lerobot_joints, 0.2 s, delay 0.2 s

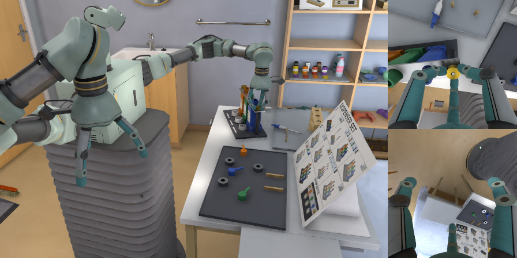R joints 169 73 -126 113 -130 165 57, 279 -418 1175, 0 0 -100, 0 100 0, 142, tips 0 -82 147, 71 41 147, -71 41 147. L joints 104 60 -102 85 -119 110 -54, 514 430 955, 0 0 -100, 73 -68 0, 22, tips 0 20 146, 12 -13 145, -19 -6 146. Torso joints 316. Base. Camera 634 -894 1537, -27 84 -47, 95 30 -2
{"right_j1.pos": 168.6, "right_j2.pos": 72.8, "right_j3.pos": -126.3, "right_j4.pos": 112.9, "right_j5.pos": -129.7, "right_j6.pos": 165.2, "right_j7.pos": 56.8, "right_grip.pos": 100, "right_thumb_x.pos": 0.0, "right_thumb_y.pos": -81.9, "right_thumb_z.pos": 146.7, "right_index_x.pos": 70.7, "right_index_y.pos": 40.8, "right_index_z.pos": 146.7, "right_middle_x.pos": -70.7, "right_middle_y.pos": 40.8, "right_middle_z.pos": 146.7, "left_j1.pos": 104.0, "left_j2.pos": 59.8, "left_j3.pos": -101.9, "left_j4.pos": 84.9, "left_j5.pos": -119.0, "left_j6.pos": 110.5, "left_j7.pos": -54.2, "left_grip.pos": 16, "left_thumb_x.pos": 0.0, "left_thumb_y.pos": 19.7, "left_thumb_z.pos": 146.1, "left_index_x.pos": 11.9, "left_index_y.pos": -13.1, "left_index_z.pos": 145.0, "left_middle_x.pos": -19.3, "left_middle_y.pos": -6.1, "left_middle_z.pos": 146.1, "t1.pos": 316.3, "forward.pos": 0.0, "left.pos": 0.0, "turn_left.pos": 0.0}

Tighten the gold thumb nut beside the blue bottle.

{"right_j1.pos": 168.4, "right_j2.pos": 72.8, "right_j3.pos": -126.2, "right_j4.pos": 112.9, "right_j5.pos": -129.6, "right_j6.pos": 165.1, "right_j7.pos": 56.9, "right_grip.pos": 100, "right_thumb_x.pos": 0.0, "right_thumb_y.pos": -81.8, "right_thumb_z.pos": 146.7, "right_index_x.pos": 70.7, "right_index_y.pos": 40.8, "right_index_z.pos": 146.8, "right_middle_x.pos": -70.7, "right_middle_y.pos": 40.8, "right_middle_z.pos": 146.8, "left_j1.pos": 106.2, "left_j2.pos": 59.3, "left_j3.pos": -105.7, "left_j4.pos": 84.7, "left_j5.pos": -116.4, "left_j6.pos": 108.2, "left_j7.pos": -89.3, "left_grip.pos": 4, "left_thumb_x.pos": 0.0, "left_thumb_y.pos": -1.2, "left_thumb_z.pos": 135.2, "left_index_x.pos": -3.6, "left_index_y.pos": 9.6, "left_index_z.pos": 131.1, "left_middle_x.pos": 10.7, "left_middle_y.pos": 2.1, "left_middle_z.pos": 129.1, "t1.pos": 316.3, "forward.pos": 0.1, "left.pos": 0.0, "turn_left.pos": 0.0}
